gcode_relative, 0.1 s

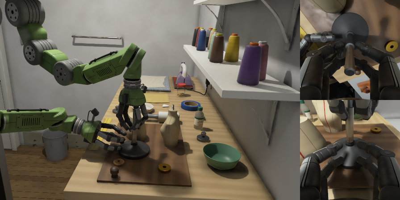R 465 -85 957, 94 -16 -29, -17 -99 0, 25, tips 18 -21 146, 18 21 147, -18 22 146, -18 -21 146. L 505 -108 1025, 0 0 -100, 79 -62 0, 19, tips 19 17 146, 18 -18 146, -18 -9 143, -18 9 143. Base. Camera 460 -918 1410, 13 94 -33, 99 -12 4

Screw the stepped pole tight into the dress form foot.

T2 G91 G1 X3.8 Y-1.3 Z0.3 A0.0 B0.1 C12.2 S22.0
T2 M100 (thumb) 0.0 0.9 0.0
T2 M100 (middle) 0.0 -3.3 1.0
T2 M100 (ring) 0.0 3.3 1.0
